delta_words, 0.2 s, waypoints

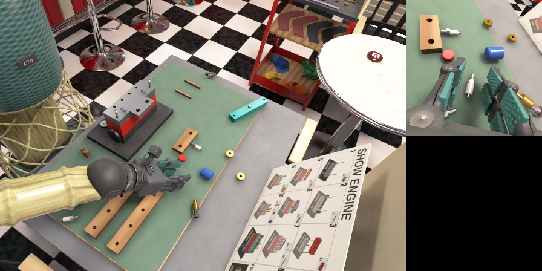R -7 679 365, 64 64 42, 55 0 -83, 37. Base. Camera 724, 8 80 60, 100 -10 0

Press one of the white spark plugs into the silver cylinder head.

R down 3 away 1 B500500500
